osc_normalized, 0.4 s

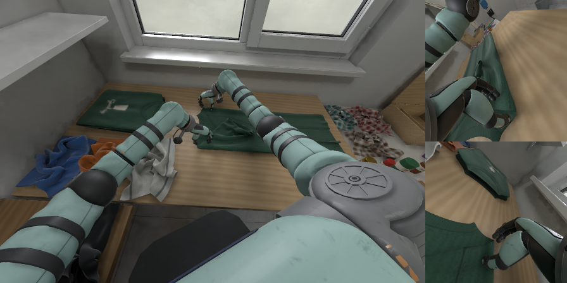R 657 -283 879, 0 0 -100, 79 61 0, 40, tips 13 13 104, 17 65 105, 3 66 105. L 454 -173 877, 0 1 -100, 18 98 1, 40, tips 13 -13 104, 17 -66 105, 3 -66 105. Base. Head -26 49. Camera 116 -36 1384, 51 -29 -81, -43 -90 4

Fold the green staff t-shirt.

[-0.015, -0.009, -0.090, 0.000, 0.000, 0.000, 0.00, 0.000, 0.000, 0.000, 0.000, 0.000, 0.000, 0.000, 0.000, 0.000, -0.007, -0.006, -0.088, 0.000, 0.000, 0.000, 0.00, 0.000, 0.000, 0.000, 0.000, 0.000, 0.000, 0.000, 0.000, 0.000, 0.000, 0.000, 0.000, 0.000, 0.000]
